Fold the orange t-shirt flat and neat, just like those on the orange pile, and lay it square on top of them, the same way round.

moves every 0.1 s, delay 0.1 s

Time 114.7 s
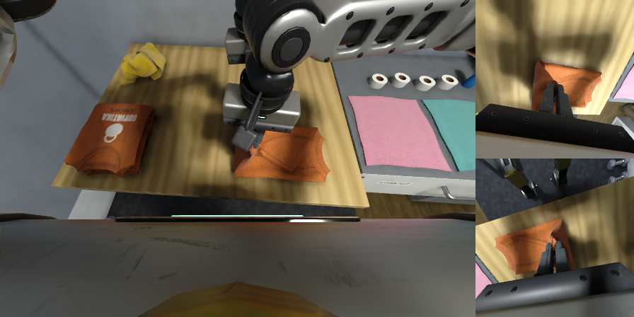C564 R509578298495600500401495511006e583524308 L514578339514599498598486489007e441514312 E500564

R489500501500496501500 L483500501500496500500 B500500478
R489500500500496501500 L483500501500496500500 B500500477
R489500500500495500500 L482500501500496500500 B500500477
R489500500500495500500 L482500500500495500500 B500500477
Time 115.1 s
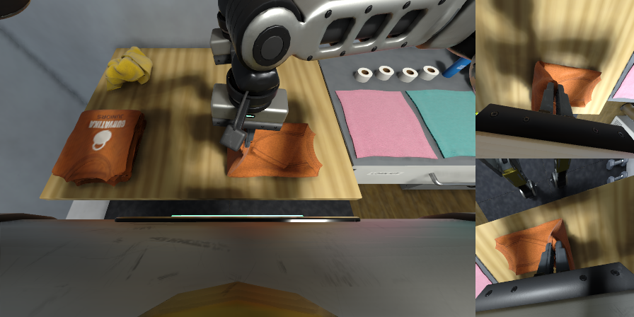C564 R505578298494600500400494505006e579525309 L507578340514599499599486495007e434514311 E500564

R489500500500496500500 L482500500500495500500 B500500476
R488500500500496500500 L482500499500496500500 B500500476
R488500500500495500500 L482500499500496500500 B500500476
R488500499500495500500 L481500499500495500500e484495494 B500500475
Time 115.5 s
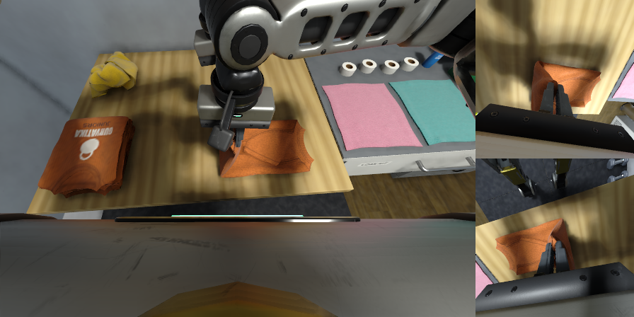C564 R499578298495600500400495497006e573525310 L498578339514599500599486503007e425514309 E500564

R488500499500495500500 L480500499500495501500 B500500475
R488500499500495501500e488497502 L481500498500495501500 B500500475
R488500498500495501500 L481500498500495500500 B500500475
R488500498501495500500 L480500498500495500500 B500500475
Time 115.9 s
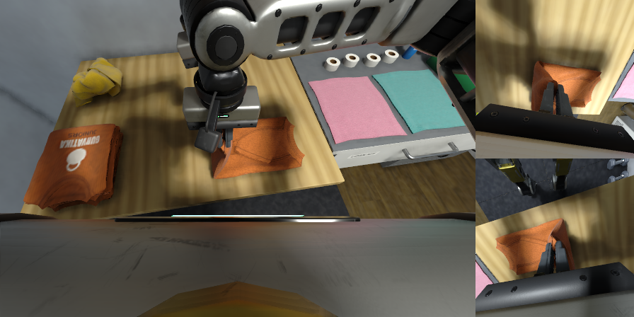C564 R494579298495600499401494489006e568525311 L490579339514599502599486510007e418513306 E500564

R487500498500495500500 L480501497499495500500 B500500475
R487499498500495500500 L480500497499495500500 B500500475
R488500497500495500500 L481500496500495500500 B500500475
R488500497500495500500 L481500496500495500500 B500500475
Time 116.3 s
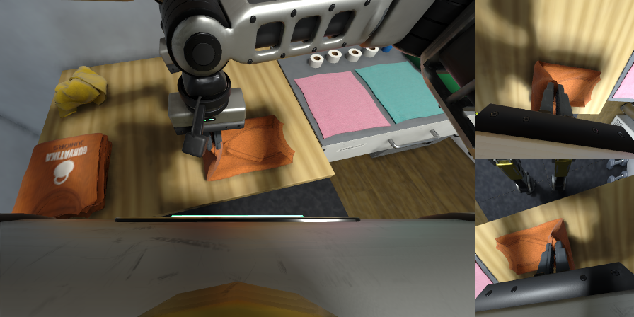C564 R489580297495600499402495483006e562525312 L482580338514599502598486517007e412513303 E500564

R488500498500496500500 L481500496500495500500 B500500476
R488500497500495500500 L481500495500495500500 B500500476
R488500497500495500500 L481499495500496500500 B500500476
R489500496500495501500 L482499495500496500500 B500500476
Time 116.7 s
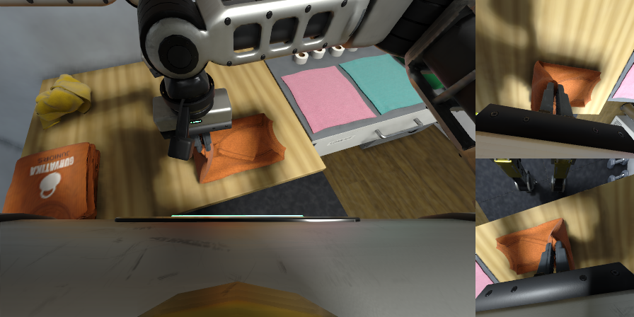C564 R483580295495600499403495474006e556525312 L472580336514599504596486525007e403514298 E500564

R489500496500495501500 L482500494500495501500 B500500477
R489500496500496500500 L482501494500495501500 B500500477
R488500496500496500500 L482500494500496500500 B500500477
R489500496500495500500 L483500494500496500500 B500500478
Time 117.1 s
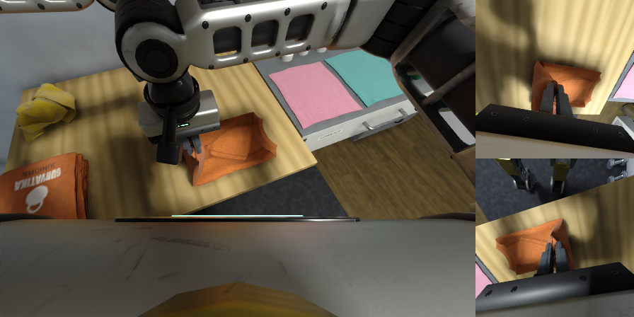C564 R478580294495600498405495468006e551526312 L464580333513599505594486532007e397514293 E500564

R490500496500495500500 L484500494500495500500 B500500478
R490499496500496500500 L484500493499495500500e488498486 B500500479
R490500495500496500500e489497498 L484500493499496500500 B500500480
R490500496500496500500e489497498 L485500493500496500500 B500500480
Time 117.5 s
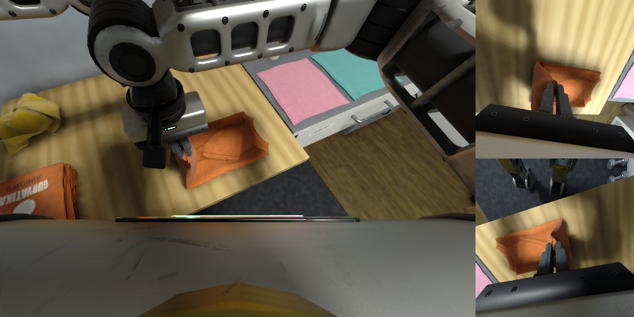C564 R474579292495600498408495462006e546525312 L458579331513599505592486538007e392513288 E500564

R490499496500496500500 L485500493500496500500 B500500480
R491500495500496500500 L486500493500496500500 B500500481
R492500495500496500500 L486500493500496500500 B500500482
R492500496500496501500 L487500493500496500500 B500500483
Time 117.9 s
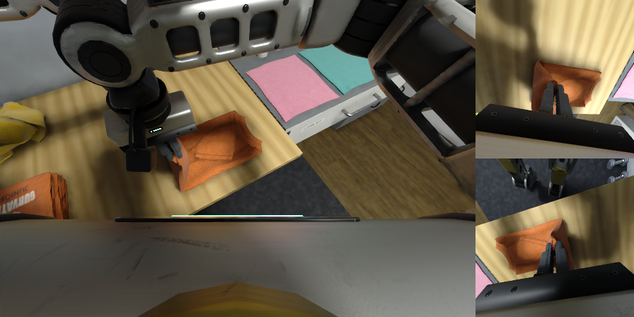C564 R469578290496600498410495456006e541524310 L451578327513599506589486544007e386514281 E500564

R492500496500496501500 L487500494500497501500 B500500484
R492500496500497500500 L488500494500497501500 B500500485
R493500496500497500500 L489500494500497500500 B500500485
R493500496500497500500 L489500493500497500500 B500500486
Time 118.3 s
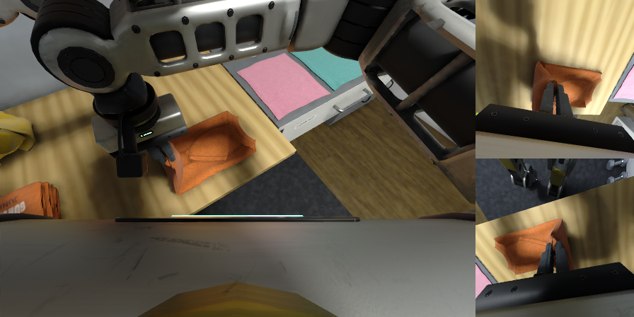C564 R466578288495600497413495451006e538524310 L446578325512599507587486548007e383515276 E500564

R494500496500497500500 L490500493500497500500 B500500487
R494500496500497500500 L491500494500497500500 B500500488
R494500496500497500500 L491500495500497500500 B500500489
R495500497500498500500 L492500495 B500500489
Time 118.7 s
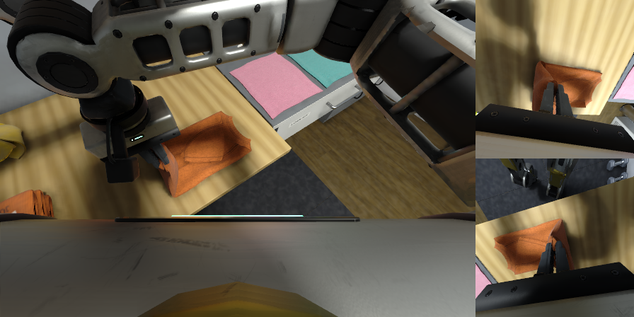C564 R463578287495600497415495447006e535524309 L442578322512599508584486552007e380516271 E500564

R496500497500498500500 L493500495500498500500 B500500490
R496500497500498500500 L493500496499498500500 B500500492
R496500497500498500500 L493500496499498500500 B500500493
R496500497500498500500 L494500496500498500500 B500500493
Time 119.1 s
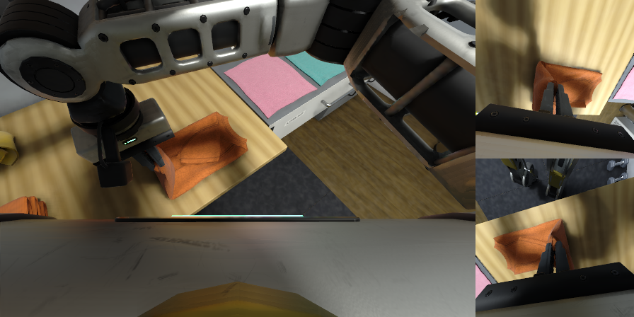C564 R461578285496600497417495445006e532524308 L438578320512599508583486555007e378517267 E500564

R497500498 L496500496 B500500494
R497500498500499500500 L496500497500499500500 B500500496
L496500497500498500500 B500500497
R498500498500499500500 L497500498
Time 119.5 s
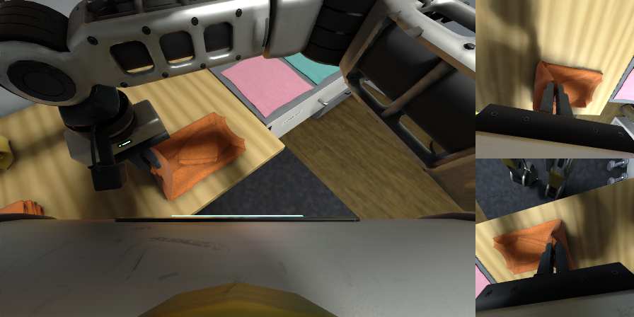C564 R460578284496600497418495443006e531524307 L436578318511599508581486557007e377518265 E500564

L498500499 B500500499
R499500499 L498500499
hold
R499500500500499500500 L500500499
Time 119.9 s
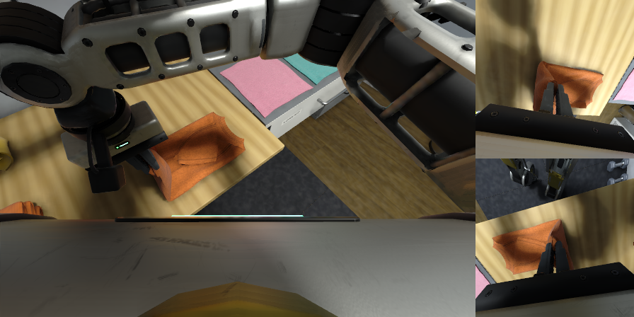C564 R459578284496600497419495442006e530524307 L435578318511599508580486558007e377519263 E500564

L499500499500499500500
R500500499
L500500500500500500500
R500500500
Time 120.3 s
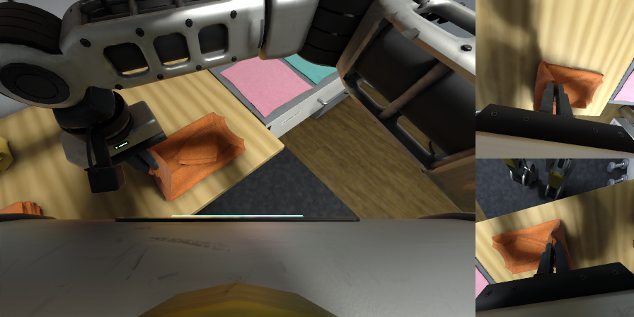C564 R459578283496600497419495441006e530524307 L434578317511599508580486558007e377519263 E500564

hold
hold
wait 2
R505500503499500501500 L504500503499500501500
R510501506499500502500 L509501506498500503500
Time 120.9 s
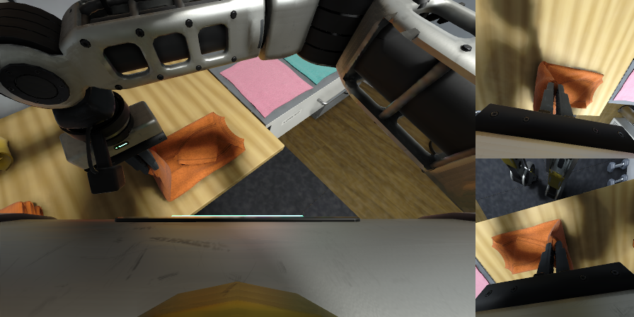C564 R460578284496600497419494441006e531525308 L435578318511599508580487558007e377518264 E500564

R513502509498500502500 L513502509497500504500
R514502510498500502500 L514502511497500504500
R516503511498500503500 L516503512497500505500
R518505513498500504500 L518505512496500506500
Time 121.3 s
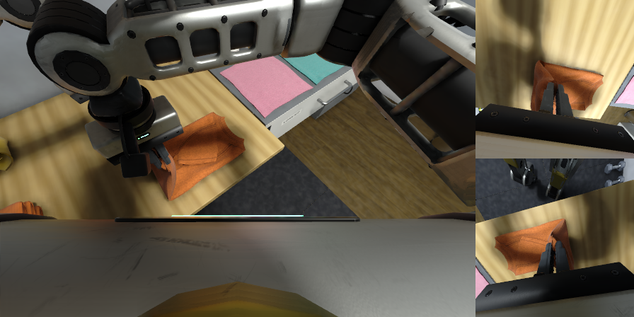C564 R466579288492599494420490441006e540527310 L441579322504600503581495559007e383515276 E500564

R520507514497500504500 L519507514496500506500
R520508514496500504500 L520508515496500506500
R521511515496500504500 L521511515495500507500
R523515515497500504500 L523514515494500508500e535498534
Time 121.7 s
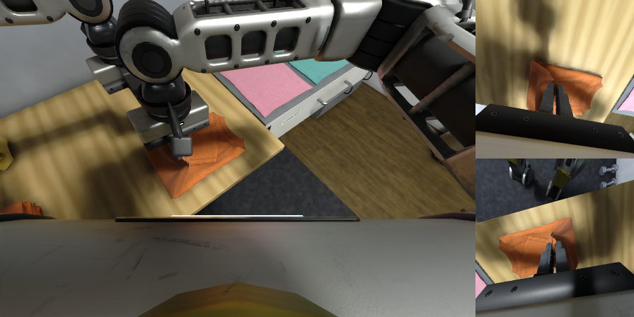C564 R473582294486598490420483442006e550530312 L449582328496600497581505559006e391514287 E500564

R523519516497500505500 L523518516494500508500e539502533
R522521515496500505500 L522521516495500508500e539507529
R520522514496500505500 L520523514495500507500e538511525
R518522512496500505500 L517522512496500506500
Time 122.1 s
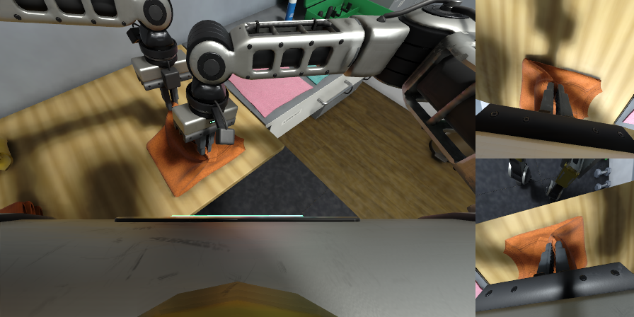C564 R483591300479596484422474443006e565537311 L459591334484598488579520558006e408515301 E500564

R516522511497500504500 L515521511496500506500
R514521510498501503490 L514521510497500505500
R512519509498500503500 L512520509497500504500
R510519508498500503500 L510518508498501504500
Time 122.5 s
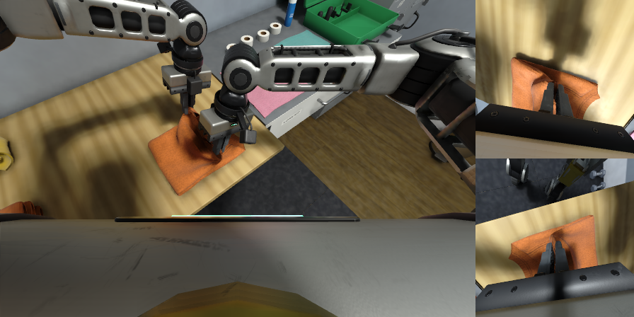C564 R491601305472594480424466445005e577545307 L466601339475595481577531556006e425523310 E500564

R509517506498500503500 L509517506498501504500
R508515505498500502500 L507515505498500503500
R506513504499500502500 L505513504499500502500
R503511503499500502500 L504511503499500501500
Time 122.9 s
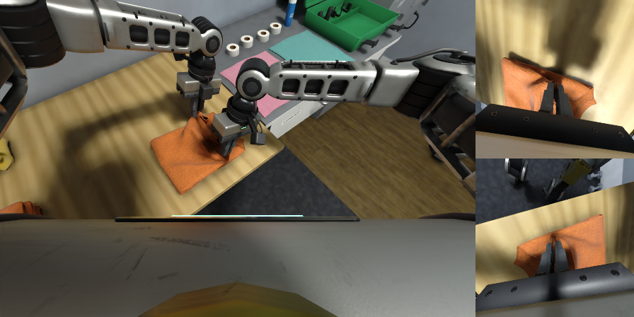C564 R494607308469593478425462446005e580549305 L469607342471593478576536555006e432528311 E500564

R502506501 L503506501500500501500
R501502500e501497501
hold
hold
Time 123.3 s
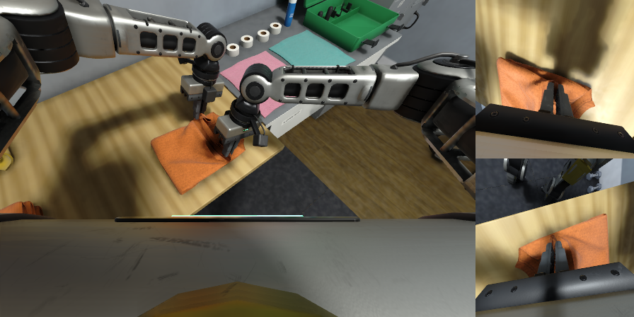C564 R494610308468592477426461446005e582549304 L470610342469593478575537554006e435530312 E500564

hold
hold
R502501502500500499500 L501502503
R505503504501500499500 L503503506
R506504505500500500500 L506505506499500501500
